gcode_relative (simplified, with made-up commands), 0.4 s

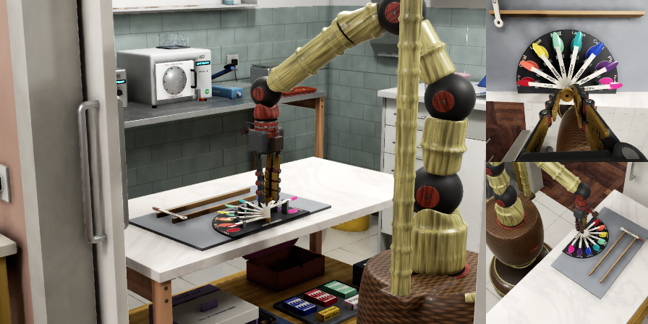R 458 165 92, 0 0 -100, 14 -99 0, 28. Camera -992 1401 648, 76 -61 -24, -63 -78 -1

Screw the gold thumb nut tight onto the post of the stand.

G91 G1 X0.7 Y0.3 Z-8.3 A0.2 B-0.1 C0.0 S22.2
